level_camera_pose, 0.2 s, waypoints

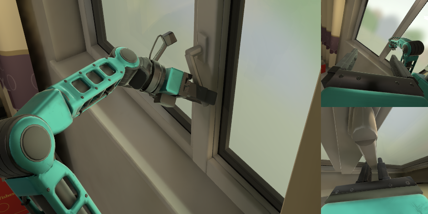R 82 626 718, 84 53 12, 47 -59 -66, 21. L -488 510 386, 48 7 87, 85 -27 -45, 94. Camera 1907, -2 67 74, 100 3 0
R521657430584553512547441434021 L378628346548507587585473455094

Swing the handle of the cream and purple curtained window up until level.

R523652426590543504538427444000
